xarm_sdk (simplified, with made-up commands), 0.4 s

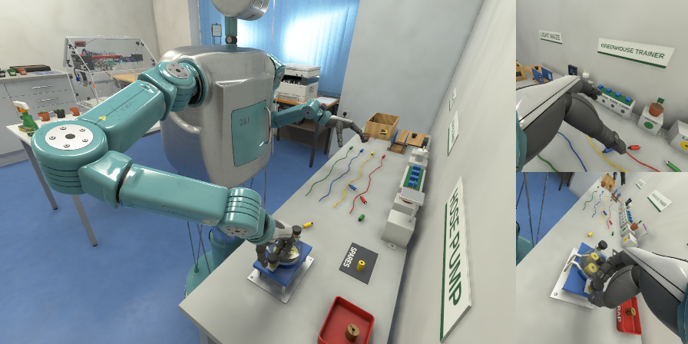R 393 -288 109, 0 0 -100, 32 95 0, 33, tips 15 23 125, 24 71 125, 6 71 125. L 396 342 203, 66 -40 -63, -59 -80 -11, 96, tips 15 12 123, 21 -106 124, 4 -106 125. Base. Camera 572 -658 575, -46 74 -49, 83 55 4
right.set_servo_cartesian([392.6, -288.0, 108.9, -179.9, 0.3, 161.2])
right.set_gripper_position(294)
right.move_thumb(14.8, 22.5, 124.6)
right.move_index(23.7, 70.8, 125.5)
right.move_middle(6.4, 70.7, 125.4)
left.set_servo_cartesian([395.6, 342.4, 202.5, -170.0, -50.3, -44.2])
left.set_gripper_position(850)
left.move_thumb(15.1, 11.9, 123.1)
left.move_index(21.2, -105.6, 124.3)
left.move_middle(4.1, -106.1, 125.3)
base.move(0.0, 0.0, 0.0)

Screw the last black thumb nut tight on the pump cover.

right.set_servo_cartesian([392.8, -286.0, 108.9, -179.6, 0.4, 211.6])
right.set_gripper_position(291)
right.move_thumb(14.8, 22.0, 124.5)
right.move_index(24.1, 70.2, 125.3)
right.move_middle(6.4, 70.8, 125.3)
left.set_servo_cartesian([395.6, 342.6, 202.3, -170.0, -50.3, -44.1])
